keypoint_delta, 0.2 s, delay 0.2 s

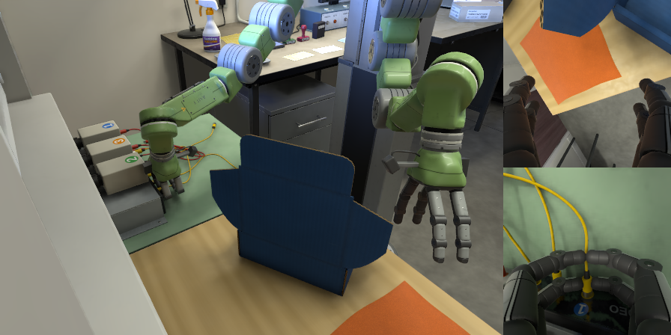R -249 604 806, -12 95 29, 51 31 -80, 0, tips 18 -8 130, 18 6 129, -18 11 129, -18 -12 129. L 291 445 451, -4 94 -34, -3 34 94, 126, tips 18 74 147, 18 -74 147, -18 -74 147, -18 74 147. Base. Camera 619, -1 55 83, 100 2 0

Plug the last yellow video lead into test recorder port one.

R500501500487492521512507481t500488500i500514501m500510502r500491502 L500500500 B500500500
